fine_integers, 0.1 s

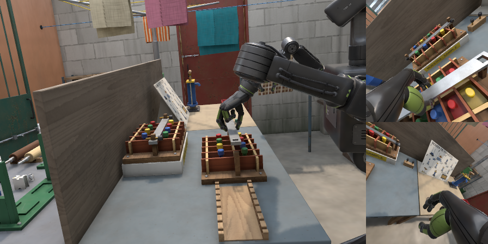R 297 -449 210, 0 0 -100, 94 -33 0, 34, tips 15 22 124, 24 71 125, 7 71 126, -10 41 66, -21 39 60. L 431 -26 139, 0 0 -100, -98 -18 0, 27, tips 15 -26 124, 23 -68 126, 6 -68 125, -10 -43 56, -22 -42 51. Base. Camera 304 1047 436, 27 -93 -24, -96 -26 -9
29678,-44931,21019,-25631,-18130,-41,3375,1530,2241,12421,2372,7130,12529,660,7101,12557,-977,4053,6608,-2146,3895,5972,43087,-2632,13932,-24163,20059,-23,2660,1457,-2619,12420,2339,-6761,12580,587,-6798,12482,-1033,-4308,5568,-2184,-4159,5082,0,0,0

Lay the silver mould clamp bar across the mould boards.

29682,-44925,21019,-25631,-18127,-46,3411,1530,2250,12422,2374,7193,12522,657,7137,12473,-978,4056,6549,-2130,3896,5905,43109,-2670,13551,-24231,20115,-238,1160,1694,-4896,11736,2281,-5537,12238,555,-5900,12129,-1010,-4255,5572,-2126,-4113,5165,1,-5,0
